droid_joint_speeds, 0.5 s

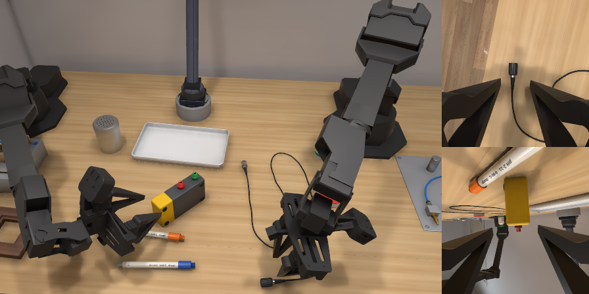R joints 32 60 46 66 98 -109, 414 -36 80, -68 65 -35, -69 -72 1, 55. L joints 24 29 80 14 62 118, 510 220 63, 6 -25 -97, -99 -16 -2, 36. Camera 870 134 662, -74 -5 -67, -7 100 1

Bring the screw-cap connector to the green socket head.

[-0.01, 0.08, -0.14, -0.01, 0.08, 0.01, 0.17, 0.00, 0.04, -0.01, 0.01, -0.05, 0.06, 0.45]
